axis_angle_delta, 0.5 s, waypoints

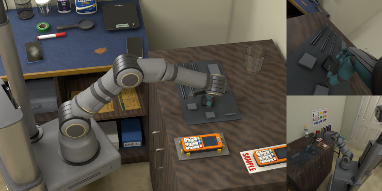R 564 -85 21, 2 3 -100, 63 78 3, 31, tips 12 10 91, 13 69 91, 5 37 63. Base. Camera -300 -1044 1305, 37 61 -70, 85 -53 -1

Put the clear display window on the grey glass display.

position: -0.1 0.0 -1.4; rotation: -0.28 -0.94 -0.18 0.1; gripper: 3.1; thumb: 0.0 0.0 0.0; index: 0.0 0.0 0.0; middle: 0.0 0.0 0.0
base: 0.0 0.0 0.0
